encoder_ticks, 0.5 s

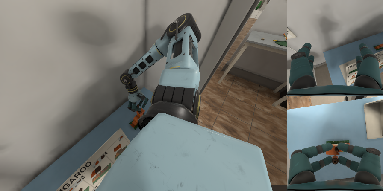R joints -14 107 -26 117 -72 64 128, 241 -395 154, -37 16 -91, 41 91 0, 9, tips 19 -13 109, 19 13 109, -19 14 109, -19 -14 109. L joints 12 37 25 141 -104 97 -93, 423 237 437, 63 -52 -58, -63 -78 1, 112, tips 19 66 131, 19 -66 131, -19 -66 131, -19 66 131. Torso joints 756. Base. Head -67 50. Camera 83 -71 712, 25 -59 -76, -92 -39 0
1885,3269,1754,3378,1231,2778,3509,9,19,-13,109,19,13,109,-19,14,109,-19,-14,109,2182,2466,2332,3651,867,3154,994,112,19,66,131,19,-66,131,-19,-66,131,-19,66,131,756,0,0,2048,1288,2615

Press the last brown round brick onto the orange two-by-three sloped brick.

1861,3244,1783,3383,1200,2792,3518,9,19,-13,109,19,13,109,-19,7,105,-19,-8,106,2182,2466,2332,3651,868,3154,994,112,19,66,131,19,-66,131,-19,-66,131,-19,66,131,756,0,0,2048,1290,2615
